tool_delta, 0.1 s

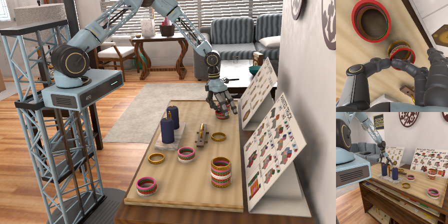R 221 672 1534, 8 99 -10, 56 -12 -82, 0, tips 0 -14 159, 30 99 175, 0 7 161, -30 98 175. Base. Camera 723, -3 40 92, 100 7 0

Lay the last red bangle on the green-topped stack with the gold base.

R499500500500500500508t500495499i500514492m500507499r500515491 B500500500
